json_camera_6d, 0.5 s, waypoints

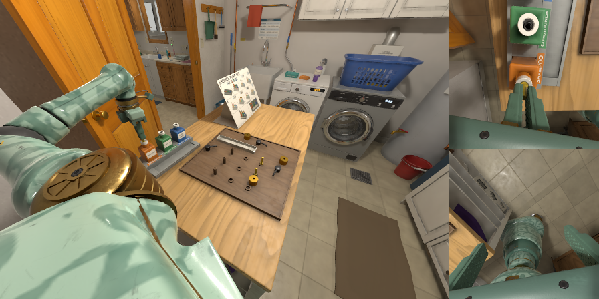R 355 164 162, 0 78 63, 57 52 -64, 110. L -332 -56 600, -1 78 63, 72 44 -54, 7. Base. Head 55 39. Camera 490, 0 -78 -63
{"right": {"position": [0.355, 0.164, 0.162], "rotation": [0.818, -0.364, 0.445, 0.575, 0.516, -0.635], "gripper": 0.110}, "left": {"position": [-0.332, -0.056, 0.600], "rotation": [0.698, -0.445, 0.561, 0.716, 0.439, -0.542], "gripper": 0.007}, "base": [0.000, 0.000, 0.000], "head": [0.959, 0.683]}

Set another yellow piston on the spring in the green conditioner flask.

{"right": {"position": [0.355, 0.164, 0.163], "rotation": [0.818, -0.364, 0.445, 0.575, 0.516, -0.635], "gripper": 0.110}, "left": {"position": [-0.332, -0.058, 0.598], "rotation": [0.704, -0.441, 0.557, 0.710, 0.443, -0.547], "gripper": 0.020}, "base": [0.000, 0.000, 0.000], "head": [0.959, 0.683]}
